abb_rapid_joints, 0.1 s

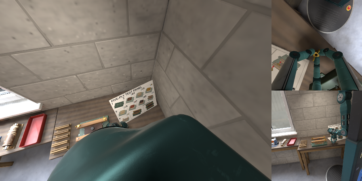R joints -2 -15 100 -39 -95 -77, 271 -63 26, 0 0 -100, 19 98 0, 12, tips 0 -15 153, 11 6 151, -13 8 152. Torso joints 768. Base. Camera 83 -47 900, 41 -37 -83, -66 -75 0
MoveAbsJ [-2.0,-14.9,100.2,-39.1,-94.7,-76.6], vmax, fine, tool0;
g_MoveTo 12.3;
Set_thumb [0.0,-15.2,152.5];
Set_index [11.1,6.4,150.9];
Set_middle [-13.3,7.7,151.7];
Set_torso [767.5];
Set_base [0.0,0.0,0.0];

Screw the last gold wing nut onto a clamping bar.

MoveAbsJ [-6.5,-16.3,107.1,-39.2,-98.8,-80.7], vmax, fine, tool0;
g_MoveTo 0.0;
Set_thumb [0.0,1.1,144.4];
Set_index [-2.1,-1.7,142.8];
Set_middle [2.7,-3.3,141.7];
Set_base [-0.1,0.0,0.0];
